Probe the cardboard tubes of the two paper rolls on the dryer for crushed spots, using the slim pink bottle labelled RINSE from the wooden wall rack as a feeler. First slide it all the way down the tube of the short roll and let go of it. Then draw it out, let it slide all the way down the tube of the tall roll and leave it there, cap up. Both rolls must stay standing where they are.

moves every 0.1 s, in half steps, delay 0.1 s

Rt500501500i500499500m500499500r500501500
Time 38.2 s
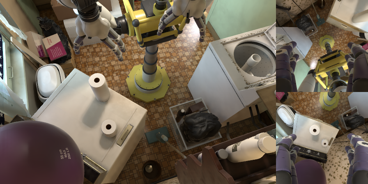C566 R449711406500600500598500482202t529383735i529616735m471616735r471384735e391684491 L559711437500600500402500518202t529617735i529383735m471383735r471617735e617675528

R492502506500498500500t500512500i500488500m500488500r500512500 L506500508e516498502
R481508515498494499500 L517500519e538498504
R462514531494488498500t500510499i500489499m500489499r500510499 L532500534e566498510
R441520546492482500500t500506499i500490499m500490499r500510499 L543498545e583498517
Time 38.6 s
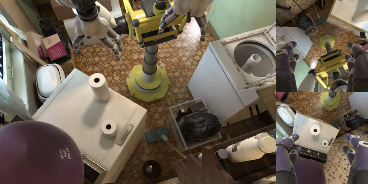C566 R447712408500600499599499485184t529395735i529605735m471605735r471395735e389685492 L561711440500600500402500518202t529617735i529383735m471383735r471617735e621674528

R423526560490478499500t500505500i500489500m500489500r500511500 L549496553
R417530566490476499500t500506500i500488500m500488500r500512500 L551496556
R413532567490474497500t500507500i500487500m500487500r500512500e401574557 L549498553
R416532564490474499500t500508500i500488500m500488500r500512500e412574561 L549498549e564502530
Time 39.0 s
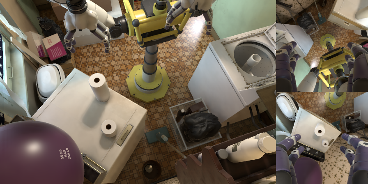C566 R432718420502599490600498501161t529403734i529590734m471590734r471409735e370697502 L571711450500600499402500518202t529617735i529383735m471383735r471617735e637673535

R423532561490474499500t500508500i500488500m500488500r500512500e423574561 L547500546e566508516
R430530557490476499500t500509500i500487500m500488500r500512500e434572558 L544500543
R432528556490476499500t500509500i500488500m500488500r500512500e441572556 L541498540
R436528551489478501500t500510500i500488500m500488500r500512500e449570550 L530498533
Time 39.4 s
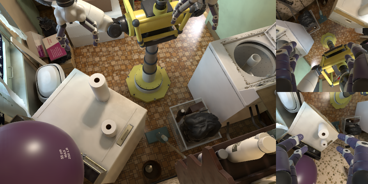C566 R417724431507598481598497520134t529415734i529574734m471575734r471425734e351714515 L580711460499600499402500518202t529617735i529383735m471383735r471617735e650674542

R441528548489478501500t500510500i500488500m500488500r500512500e453570549 L523498523
R446526543489478501500t500510500i500488500m500488500r500512500e460568545 L517500515
R449526540490480499500t500510500i500488500m500488500r500512500e463570542 L510500507
R454524539488480499500t500511500i500488500m500488500r500512500e467572536
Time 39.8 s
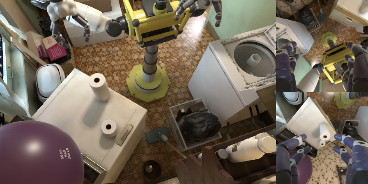C566 R405730441513595472593498537106t529427734i529560734m471560734r471439734e340731525 L585711465499600499402499518202t529617735i529383735m471383735r471617735e656674547

R459524534488480499500t500512500i500488500m500488500r500512500e469572529
R467524530485480500500t500512500i500488500m500488500r500512500e470576519
R471524523484480498500t500512500i500488500m500488500r500512500e473578509
R478520519482480497500t500512500i500488500m500488500r500512500e479570515
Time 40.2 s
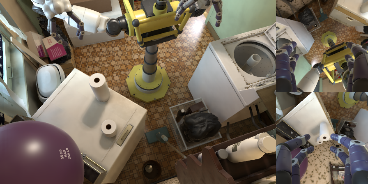C566 R398735447520591464586501551076t529443734i529545734m471545734r471454735e332749530 L585711465499600500402499518202t529617735i529383735m471383735r471617735e656674547

R484520512482480497500t500512500i500488500m500488500r500512500e486562529
R492518506482480497500t500512500i500490500m500489500r500511500e491554541
R501516496478480496500t500512500i500495500m500495500r500505500e495550548
R510514486476478495500t500512500i500497500m500496500r500504500e493554525
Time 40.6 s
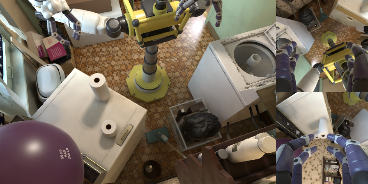C566 R396739448530584455577506563046t529459734i529531734m471531735r471468735e328766534 L585711465500600500402500518202t529617735i529383735m471383735r471617735e656674547

R522512475474478495500t500501500
R534508462473478492500t500504498i500489497m500489497r500511497
R548504447471478494500t500505500i500499500m500499500r500501500
R557500439471478494500t500504501m500502501
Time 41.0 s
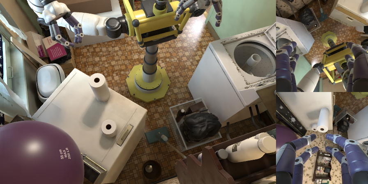C566 R401741442542572445567516573032t529467733i529525733m471524733r471475733e325779534 L585711465500600500402500518202t529617735i529383735m471383735r471617735e656674547

R565496431470478496500t500502501
R571494424470478496500t500501500 L500500500
R578490422472478496500m500501500e498520439
R580486423471478498500t500501500e499516435
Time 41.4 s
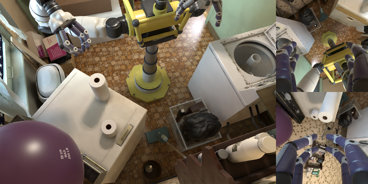C566 R416739427553560440555530578032t529470735i529528734m471528735r471472734e324788523 L585710465500600500402500518202t529617735i529383735m471383735r471617735e656674547

R584482424471476500500
R583480426472476503500
R584472428474474505500
R584468430473474507500
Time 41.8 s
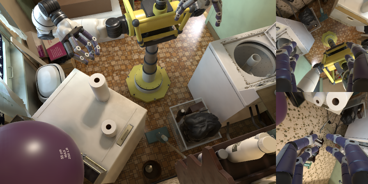C566 R433735411563550440539546580032t529471735i529528734m471529735r471472734e324788507 L585710465500600500402500518202t529617735i529383735m471383735r471617735e656674547

R580462437475474509500
R576458444476476512500
R567452454480480513500
R561452461483484516500e559476363
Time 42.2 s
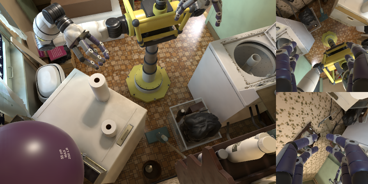C566 R449727399569547445519561577032t529471735i529528734m471529735r471472734e330785480 L585710465500600500402500518202t529617735i529383735m471383735r471617735e655674547

R555450466483486516500
R557442466484488520500
R558442464485492523500
R558446464485496523500
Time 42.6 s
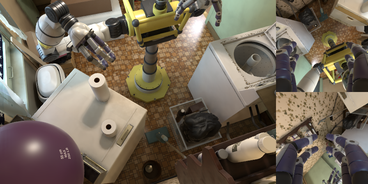C566 R460717393568550447502571571032t529471735i529528734m471529735r471472734e343779452 L585710465501600500402501518202t529617735i529383735m471383735r471617735e655674547

R560444463483498524500
R568440457482498528500
R583442448481498532500
R590450444479500531500e604412442
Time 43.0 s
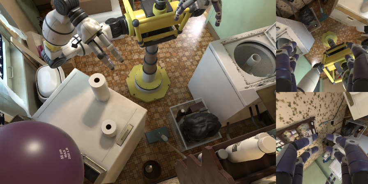C566 R472705384561557445485577563032t529471735i529528734m471529735r471472734e363764431 L585710465501600500402501518202t529617735i529383735m471383735r471617735e655674547

R594458445477500531500e583412469
R595464443475500530500e570412488
R597476442475498528500e567428490
R600484441475496528500
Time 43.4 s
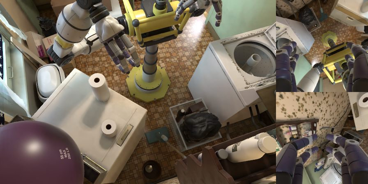C566 R491697372548563438465578552032t529471735i529528734m471529735r471472734e383744423 L585711465500600500402500518202t529617735i529383735m471383735r471617735e655674546

R600494439476494527500
R600498441476492527500
R602504441475490528500
R602510439475488528500
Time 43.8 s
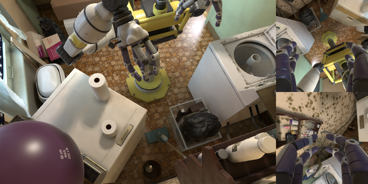C566 R511695360538563432445574538032t529471735i529528734m471529735r471472734e401733418 L585710465500600500402500518202t529617735i529383735m471383735r471617735e656674547

R602516439478488527500
R598518440478488527500
R598522440478486527500
R600526441478484527500
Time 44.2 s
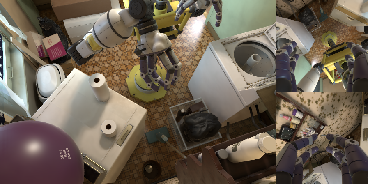C566 R532697348531562427426564523032t529471735i529528734m471529735r471472734e419728414 L585711465500600500402500518202t529617735i529383735m471383735r471617735e656674547

R598530440478484527500
R600530441478482527500
R598532440480482528500
R596534440480482528500
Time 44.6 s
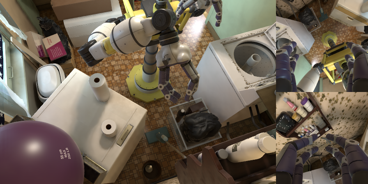C566 R552703336527558424412548506032t529471735i529528734m471529735r471472734e435726412 L585711465500600500402500518202t529617735i529383735m471383735r471617735e656674547

R594536439480482528500
R592536438478482525500
R590538438478482525500
R588538439481482524500
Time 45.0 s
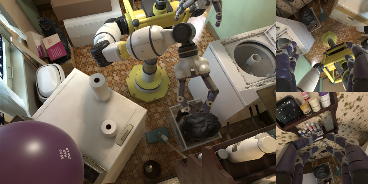C566 R571709323525555420404527489032t529471735i529528734m471529735r471472734e451726411 L585710465500600500402500518202t529617735i529383735m471383735r471617735e656674547

R573532446484484520500
R561528453485486517500
R552526456486488513500
R548526455489490511500
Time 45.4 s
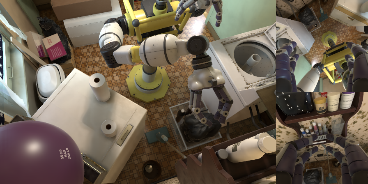C566 R586714313524552418403510478032t529471735i529528734m471529735r471472734e465727410 L585710465500600500402500518202t529617735i529383735m471383735r471617735e656674547

R545524452489492509500
R542520454490492507500
R530514459493494504500
R518510464493496502500
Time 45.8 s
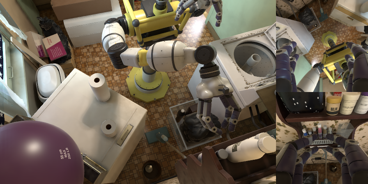C566 R595718304525549416404501472032t529471735i529528734m471529735r471472734e474730410 L585711465500600500402500518202t529617735i529383735m471383735r471617735e656674547

R508508477
hold
R497504497
hold
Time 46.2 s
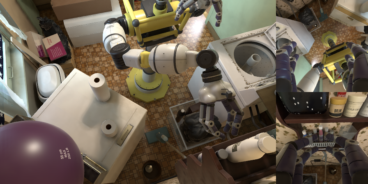C566 R597719301525547415404499471032t529471735i529528734m471529735r471472734e477731410 L585711465500600500402500518202t529617735i529383735m471383735r471617735e656674547

hold
hold
R502502501
R502502501
hold
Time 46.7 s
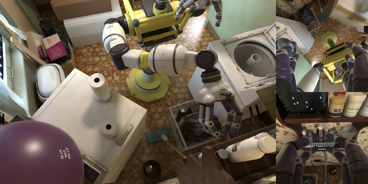C566 R597719300526547415404500471032t529471735i529528734m471529735r471472734e476732410 L585711465500600500402500518202t529617735i529383735m471383735r471617735e656674547

hold
hold
hold
R504500485
R511500470500498500500
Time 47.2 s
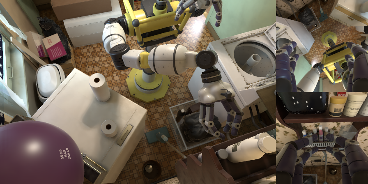C566 R597719300526547415404500471032t529471735i529528734m471529735r471472734e476732410 L585711465500600500402500518202t529617735i529383735m471383735r471617735e656674547

R517504455
R520502450500498500500
R521500448498498499500
R520498450
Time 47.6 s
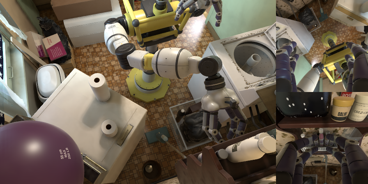C566 R601720291527548417405500469032t529471735i529528734m471529735r471472734e484733411 L585711465500600500402500518202t529617735i529383735m471383735r471617735e656674547

R516502457
R514506466496500499500
R509506474
R503506480
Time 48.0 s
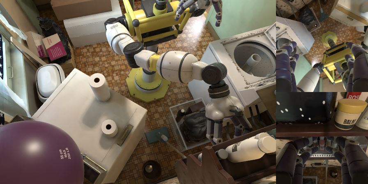C566 R604720283528548417405500468032t529471735i529528734m471529735r471472734e495734415 L585711465500600500402500518202t529617735i529383735m471383735r471617735e656674547

R503504488
R502504494
hold
hold
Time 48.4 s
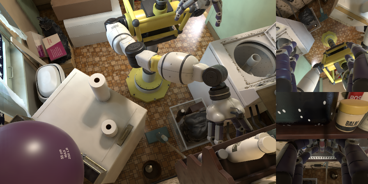C566 R605721281528547416405500468032t529471735i529528734m471529735r471472734e498735415 L585711465500600500402500518202t529617735i529383735m471383735r471617735e656674547

Rt500505500i500496501m500495500r500505500
Ri500496500
Rt500505500i500495500m500495500r500505500
Rt500505500i500495500m500495500r500505500
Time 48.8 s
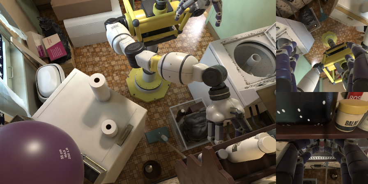C566 R605721281528547416405500468023t529475734i529524734m471525735r471476734e497735415 L585711465500600500402500518202t529617735i529383735m471383735r471617735e656674547

Rt500505500m500495500r500505500
Rt500505500i500496500m500495500r500505500
Rt500499500i500501500m500495500r500505500
Rm500495500r500505500
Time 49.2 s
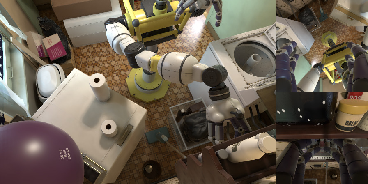C566 R605721281528547416405500468016t529479735i529521735m471519735r471481735e497735415 L585711465500600500402500518202t529617735i529383735m471383735r471617735e656674547

Rm500495500r500505500
Rm500494500r500505500
Rm500494500r500505500
Rt500502499i500499500m500499499r500501499
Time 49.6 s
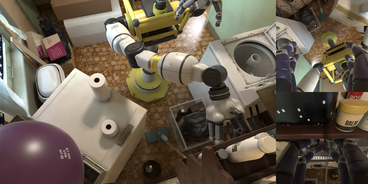C566 R605721281528547416405500468019t529477735i529522734m471513735r471487735e497735415 L585711465500600500402500518202t529617735i529383735m471383735r471617735e656674547

Rt500507497i500492497m500493496r500507496
Rt500511496i500485495m500486493r500514493
Rt500513495i500482493m500483492r500518492
R499496502498500499500
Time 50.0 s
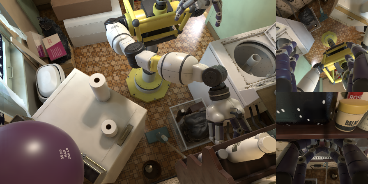C566 R604721281528547416405500468014t529480734i529520734m471510733r471489733e497735415 L585711465500600500402500518202t529617735i529383735m471383735r471617735e656674547

R498492506496500499500r500516493
R494488513489500495500t500510496i500486494m500487494r500513494
R492488523481500493500t500506498i500491497m500492497r500507497
R486492527475498491500t500505498i500492497m500493497
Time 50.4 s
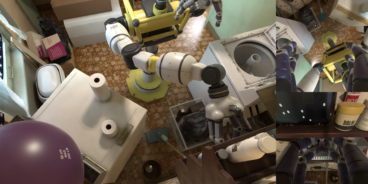C566 R604719283528541413405500469014t529480734i529520734m471510733r471490733e492735413 L585711465500600500402500518202t529617735i529383735m471383735r471617735e656674547

R488494530474498491500t500507498i500490497m500491497r500509497
R489494532472498490500t500509497i500488496m500489496r500511496
R490492537472498490500t500510497i500486495m500487495r500513495
R489486539474498491500t500511496i500484494m500485494r500515494
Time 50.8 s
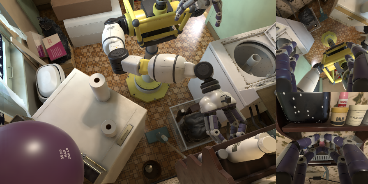C566 R602716289530520407405500469014t529480734i529520734m471510734r471490733e473738406 L585711465500600500402500518202t529617735i529383735m471383735r471617735e656674547

R487480538479498492500t500512495i500482493m500484492r500516492
R487472538487498496500
R486464542
R484460551510500503500r500516493
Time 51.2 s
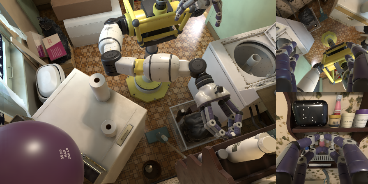C566 R599711297532506405405500468014t529480734i529520734m471510733r471490733e463739404 L585711465500600500402500518202t529617735i529383735m471383735r471617735e656674547

R481462559521500508500
R480466565530500511500
R479476561534500512500
R484484550530500511500
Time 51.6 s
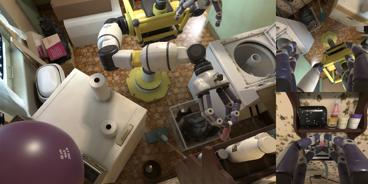C566 R595705309531520407405500468014t529480734i529520734m471510733r471490733e460732407 L585710465500600500402500518202t529617735i529383735m471383735r471617735e656674546

R490488537523502508500
R497494520513502504500
hold
hold
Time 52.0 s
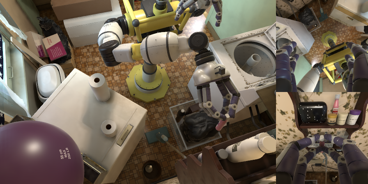C566 R593704316530534411405500468014t529480734i529520734m471510733r471490733e462725411 L585711465500600500402500518202t529617735i529383735m471383735r471617735e656674546

hold
R500500500
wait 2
R498498499
hold
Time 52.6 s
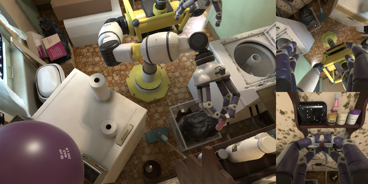C566 R593704316530534411405500468014t529480734i529520734m471510733r471490733e463725411 L585711465500600500402500518202t529617735i529383735m471383735r471617735e656674547

hold
hold
hold
R485506502500498500500
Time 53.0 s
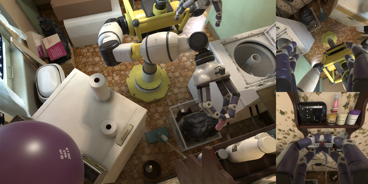C566 R593704316530534411405500468014t529480734i529520734m471510733r471490733e463725411 L585711465500600500402500518202t529617735i529383735m471383735r471617735e656674547

R465512505499494502500
R436518507501490502500
R414526509504486501500
R395532510506484502500
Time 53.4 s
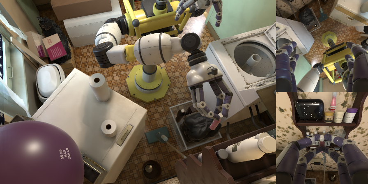C566 R584707317533535412407499464014t529480734i529520734m471510733r471490733e454727410 L585711465500600500402500518202t529617735i529383735m471383735r471617735e656674547

R387536512505482504500e360538494
R385538511507482504500
R384538513507482504500
R384536513507482504500
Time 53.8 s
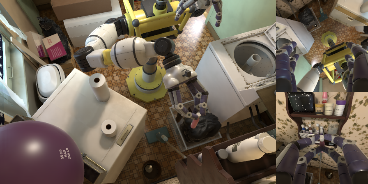C566 R562714321543536417411498454014t529480734i529520734m471510733r471490733e426735408 L585711465499600500402500518202t529617735i529383735m471383735r471617735e656674547

R385536511507482504500
R382538513507482504500
R387538512508482502500
R387538512507482504500e392550538
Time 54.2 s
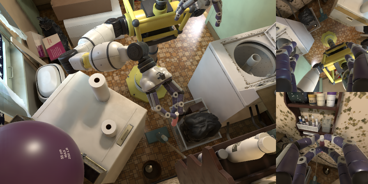C566 R539722324552539424418497443014t529480734i529520734m471510733r471490733e400747412 L585711465499600500402500518202t529617735i529383735m471383735r471617735e656674547

R385538511507482504500e396550544
R384536513507482504500e402552547
R382538513507482504500e409552549
R385540511507482504500e415550553
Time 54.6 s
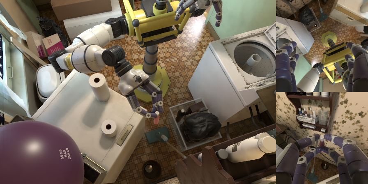C566 R517730327560542432426498433014t529480734i529520734m471510733r471490733e378758420 L585711465499600500402500518202t529617735i529383735m471383735r471617735e656674547

R389542512507482504500
R389548511507484504500
R389550511505484504500
R395558510505486504500
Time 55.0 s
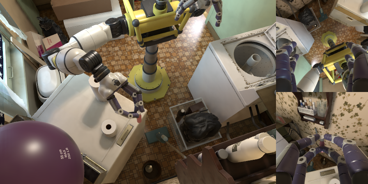C566 R494739330566546440434498425014t529480734i529520734m471510733r471490733e361769432 L585711465499600500402500518202t529617735i529383735m471383735r471617735e656674547

R401564512505488504500
R406572511505488504500
R408578510505488504500
R412584509504490501500
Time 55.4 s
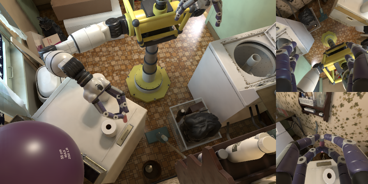C566 R474752333570548447441499419014t529480734i529520734m471510733r471490733e349779444 L585711465500600500402500518202t529617735i529383735m471383735r471617735e656674547

R421588509504492501500
R426596511503494503500
R431600510503496503500
R440602508
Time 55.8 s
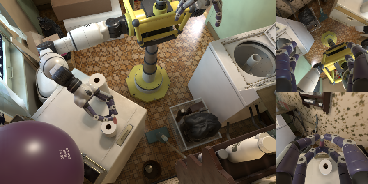C566 R459771335573549452445499416014t529480734i529520734m471510733r471490733e339787459 L585711465500600500402500518202t529617735i529383735m471383735r471617735e656674547

R444606507503498503500
R452600507
R459588505
R472564505
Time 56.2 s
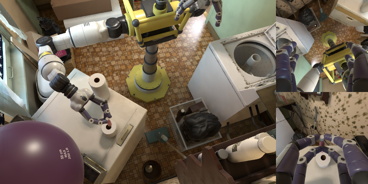C566 R448791337573549453446500416014t529480734i529520734m471510733r471490733e333790472 L585711465500600500402500518202t529617735i529383735m471383735r471617735e656674547

R482544503
R491520502
hold
Rt500510496i500484494m500486494r500514494
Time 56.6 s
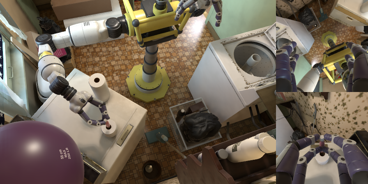C566 R444799337573549453446500416014t529480734i529520734m471510733r471490733e331791477 L585711465500600500402500518202t529617735i529383735m471383735r471617735e656674547

Rt500506498i500490497m500491497r500508497
R500502500t500503499i500494498m500495498r500505498
R498516499500500500500i500495498m500496498r500504499
R496530499t500503499m500497499r500503499
